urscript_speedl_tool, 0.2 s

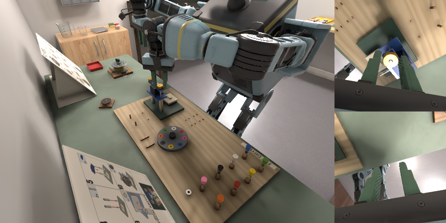R -132 290 902, 0 100 0, -50 0 87, 32. L -40 359 601, 0 100 -1, -97 0 23, 31. Base. Camera 522, -2 64 77, 100 3 0

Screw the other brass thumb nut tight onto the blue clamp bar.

speedl(in_tool([0.000, 0.000, 0.000, 0.00, 0.00, 0.00]), a=5) # right
rq_move(181) # right
speedl(in_tool([0.000, 0.000, 0.002, 0.01, 0.00, -1.50]), a=5) # left
rq_move(182) # left
set_base([0.000, 0.000, 0.00])
